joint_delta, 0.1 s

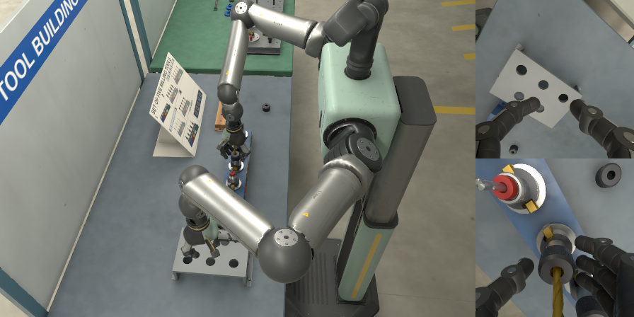R joints 100 30 -130 117 -54 -8 -161, 420 -159 147, 0 1 -100, 89 -46 0, 46, tips 0 -32 145, 23 30 147, 0 31 147, -23 31 146. L joints 121 63 -122 118 -80 9 -7, 453 351 315, 1 0 -100, 85 52 1, 32, tips 0 26 145, 23 -103 129, 0 -24 146, -23 -102 129. Torso joints 895. Base. Camera 259 891 1346, 9 -65 -75, -99 -9 -5

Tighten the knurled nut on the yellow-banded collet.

R499503500500499499507486t500506500i500495500m500490500r500490500 L500500500500500500500501t500500500i500500500m500500500 B500500500
